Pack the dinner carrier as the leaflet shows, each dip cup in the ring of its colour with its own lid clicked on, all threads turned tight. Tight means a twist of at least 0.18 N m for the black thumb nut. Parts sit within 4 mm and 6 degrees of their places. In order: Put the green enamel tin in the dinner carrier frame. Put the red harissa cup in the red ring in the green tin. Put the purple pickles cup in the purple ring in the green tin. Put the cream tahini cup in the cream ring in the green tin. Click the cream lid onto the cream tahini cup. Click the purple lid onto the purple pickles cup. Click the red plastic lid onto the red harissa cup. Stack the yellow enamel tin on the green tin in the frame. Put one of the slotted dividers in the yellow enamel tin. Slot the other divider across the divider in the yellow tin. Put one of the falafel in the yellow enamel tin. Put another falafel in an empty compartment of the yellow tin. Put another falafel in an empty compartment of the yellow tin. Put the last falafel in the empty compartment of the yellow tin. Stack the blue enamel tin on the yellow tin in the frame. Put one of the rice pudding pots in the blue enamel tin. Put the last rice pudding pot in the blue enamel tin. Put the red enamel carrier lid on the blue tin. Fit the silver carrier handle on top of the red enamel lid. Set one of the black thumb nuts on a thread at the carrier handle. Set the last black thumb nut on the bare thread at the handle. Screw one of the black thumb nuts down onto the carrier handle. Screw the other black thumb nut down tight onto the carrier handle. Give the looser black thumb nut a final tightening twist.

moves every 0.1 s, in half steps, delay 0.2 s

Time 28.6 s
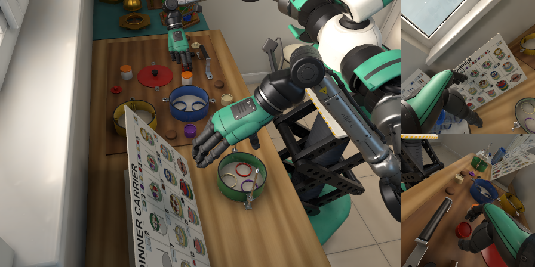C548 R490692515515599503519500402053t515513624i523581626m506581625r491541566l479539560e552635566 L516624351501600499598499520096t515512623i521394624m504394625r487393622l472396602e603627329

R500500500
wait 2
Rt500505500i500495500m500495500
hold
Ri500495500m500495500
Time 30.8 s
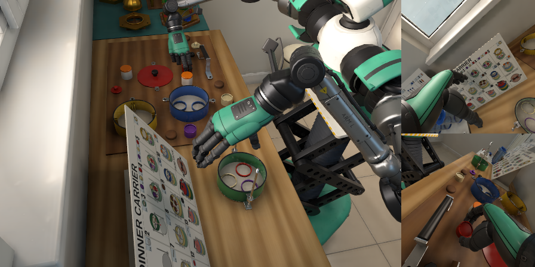C548 R490693515515599503519500402036t516520625i524571626m506571625r490541560l479539554e552636566 L516624351501600499598499520096t515512623i521394624m504394625r487393622l472396602e603627329

R523426438498488499500t501511498r500501498l500501499e490480493
R531430414498482499500i499493499l500501499e479478485
R536438405500480500500
R536444400500480500500t501512498i499493498m500495498r499501499l500501499
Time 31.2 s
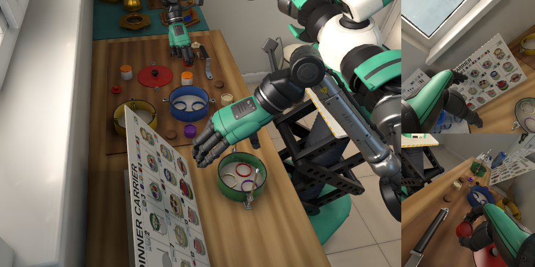C548 R492681509515599503523500403036t516520625i524571626m506571625r490542557l479540552e551633566 L517624351501600499598499520096t515512623i521394624m504394625r487393622l472396602e603627329

R536444400500480500500
R536444400498480499500l500501500
R538446401498480499500t501513498e458482452
R536446400498480499500e459478448
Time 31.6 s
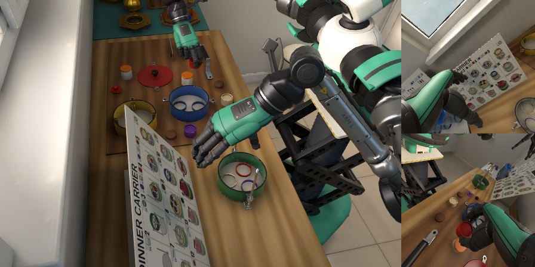C548 R499669489514599505536500407035t516520625i524571626m506571625r490543556l478541551e545630560 L516624351501600499598499520096t515512623i521394624m504394625r487393622l472396602e602627329

R538448398499480502500
R539454397499480502500
R537458396498480499500
R538462394498480499500e461478419
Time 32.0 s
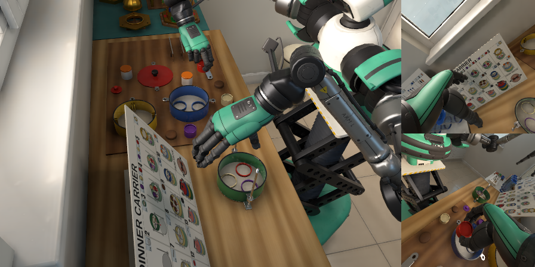C548 R507659470513599507549500413035t516520625i524571625m506571625r490543556l478542551e537626550 L517624351501600499598499520096t515512623i521394624m504394625r487393622l472396602e603626329

R540464392498478499500e465476412
R541470391499478502500e470478406
R541474391499478502500e476480401
R541480391499480502500e483484395
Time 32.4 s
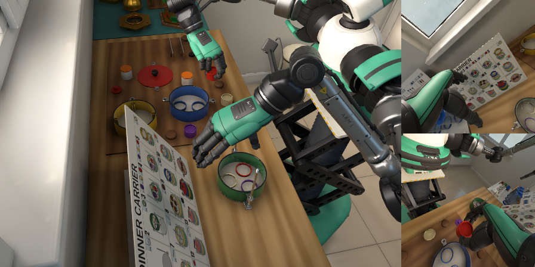C548 R514652451513599508560499420035t516520625i524571625m506571625r490543556l478542551e529622533 L516624351501600499598499520096t515512623i521394624m504394625r487393622l472396602e603627329

R541482391498478499500e490486388
R540486388498478499500e500486386
R540490388499478502500e509484380
R540490388499478502500e520486375
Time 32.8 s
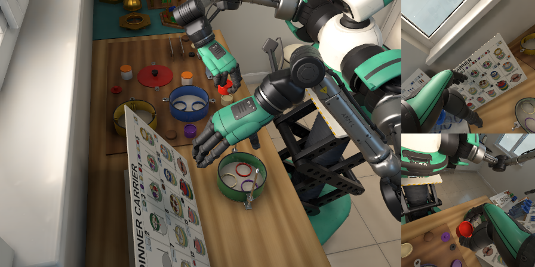C548 R523646427511599510573499431035t516520625i524571625m506571625r490543556l478542551e525619512 L517624351501600499598499520096t515512623i521394624m504394625r487393622l472396602e603626329

R542494389498478499500e534478376
R541510394498478499500e545484379
R536530405499482502500e549496390
R525568436499488502500
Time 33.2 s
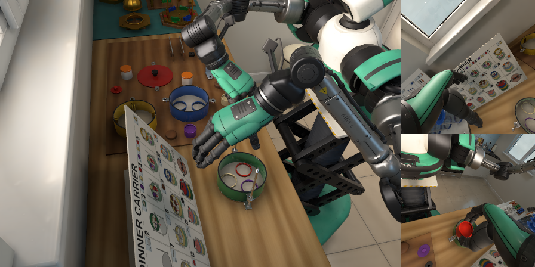C548 R531645404510599512582498443035t516520625i524571625m506571625r490543556l478542551e529616487 L516624351501600499598499520096t515512623i521394624m504394625r487393622l472396602e603627329

R511598468499494502500
R500618493
R497616500
R499596502
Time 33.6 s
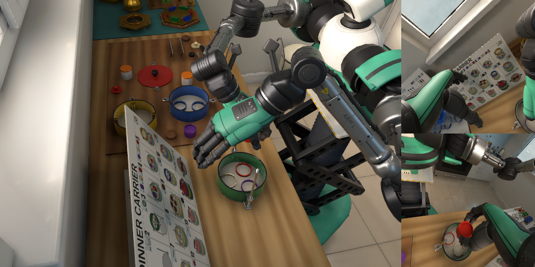C548 R537657390508599513587499452035t516520625i524571625m506571625r490543556l478542551e535619471 L517624350501600500598499520096t515512623i521394624m504394625r487393622l472396602e603626329

R502572501
R502540501
hold
R500500500
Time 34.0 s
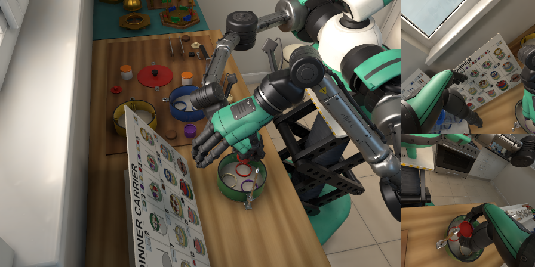C548 R537676390508599512587499452035t516520625i524571625m506571625r490543556l478542551e534630472 L516624351501600499598499520096t515512623i521394624m504394625r487393622l472396602e603626329

hold
hold
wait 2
R503504502506500502500
R508512503515500503500
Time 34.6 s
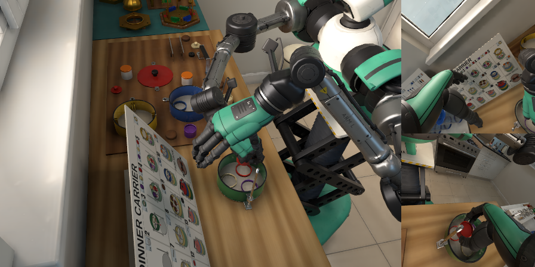C548 R537678390508599512587499452035t516520625i524571625m506571625r490543556l478542551e534631472 L517624351501600500598499520096t515512623i521394624m504394625r487393622l472396602e603626329

R510530503522498507500
R510544500525500506500
R508550496522500507500
R505544496516500505500e530526460
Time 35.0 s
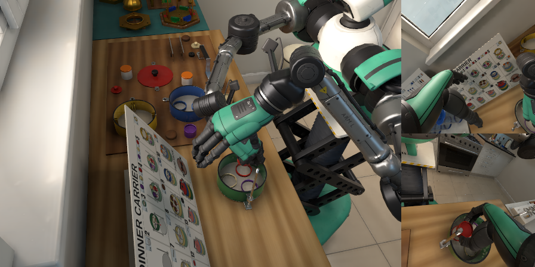C548 R538681391506598520588505452035t516520625i524571625m506571625r490543556l478542551e536631469 L516624351501600499598499520096t515512623i521394624m504394625r487393622l472396602e603626329

R501530498509500504500e519526477
R502516501t500513497m500495499e505516494
R499504502e500502500
Re498496499
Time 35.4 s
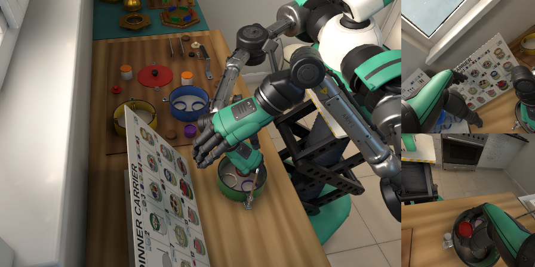C548 R539690391503595532587513453035t516520625i524571625m506571625r490543556l478542551e542636461 L517624351501600500598499520096t515512623i521394624m504394625r487393622l472396602e603627329

hold
hold
hold
hold
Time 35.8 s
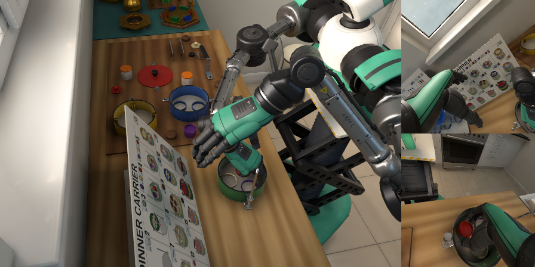C548 R539691391502595532587514453035t515521624i524571625m506571625r490543556l478542551e542636461 L517624351501600500598499520096t515512623i521394624m504394625r487393622l472396602e603627329

R499500502494500498500
R499502502490500497500
R501502498490500497500
R504500495
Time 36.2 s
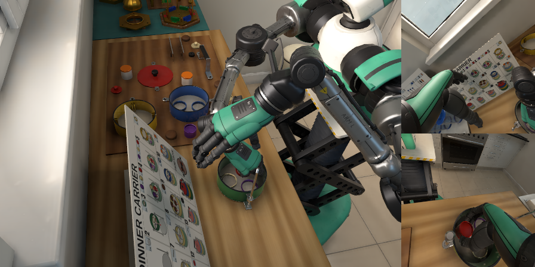C548 R539691391503595530587512453035t515521624i524571625m506571625r490543556l478542551e541636462 L517624351501600500598499520096t515512623i521394624m504394625r487393622l472396602e603627329

R503500492
R504500495498500499500
R500502500494500498500
R499502504490500497500
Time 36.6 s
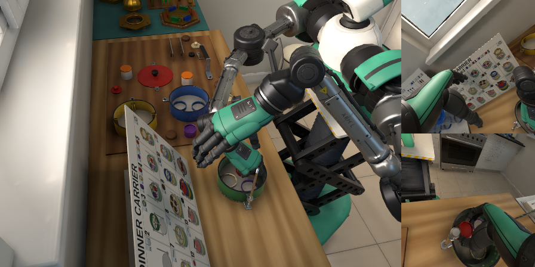C548 R539691390504596527587510452035t515521624i524571625m506571625r490543556l478542551e540637464 L517624351501600500598499520096t515512623i521394624m504394625r487393622l472396602e603627329

R497504508485500497500t502512498
R498506509482500494500
R498506509485500494500
R500504507491500496500
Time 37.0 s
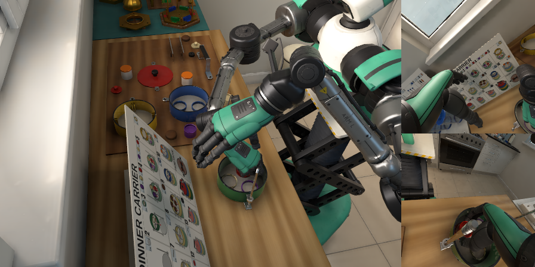C548 R539692390506598519588504452035t515521624i524571625m506571625r490543556l478542551e538638468 L516624351501600500598499520096t515512623i521394624m504394625r487393622l472396602e603627329

hold
hold
hold
hold
